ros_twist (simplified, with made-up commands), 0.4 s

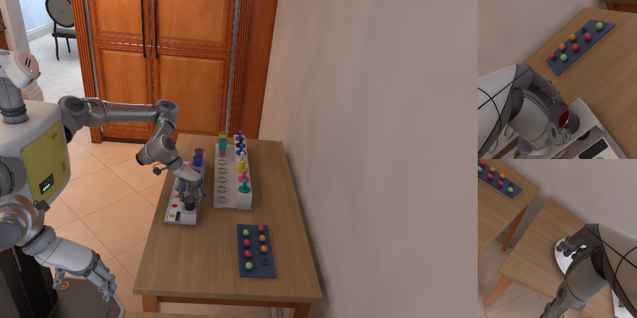R 407 -388 226, 0 0 -100, 100 0 0, 104, tips 9 -10 133, 25 112 135, 7 113 135, -11 113 131. L 559 125 92, -1 0 -100, -100 3 1, 35, tips 14 -24 134, 26 -76 135, 7 -75 135, -11 -47 60. Base. Camera 728 -884 908, 0 86 -52, 99 6 10

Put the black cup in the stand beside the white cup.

right_twist: {linear: {x: 0.000, y: 0.000, z: 0.000}, angular: {x: 0.00, y: 0.00, z: 0.00}}
right_gripper: {position: 0.104}
right_thumb: {thumb_x: 0.000, thumb_y: 0.000, thumb_z: 0.000}
right_index: {index_x: 0.000, index_y: 0.000, index_z: 0.000}
right_middle: {middle_x: 0.000, middle_y: 0.000, middle_z: 0.000}
right_ring: {ring_x: 0.000, ring_y: 0.000, ring_z: 0.000}
left_twist: {linear: {x: 0.001, y: 0.000, z: -0.003}, angular: {x: 0.00, y: 0.00, z: 0.00}}
left_gripper: {position: 0.034}
left_thumb: {thumb_x: -0.002, thumb_y: 0.037, thumb_z: 0.007}
left_index: {index_x: 0.003, index_y: -0.022, index_z: 0.005}
left_middle: {middle_x: 0.001, middle_y: -0.016, middle_z: 0.005}
left_ring: {ring_x: 0.000, ring_y: 0.000, ring_z: 0.000}
cmd_vel: {linear: {x: 0.000, y: 0.000}, angular: {z: 0.000}}
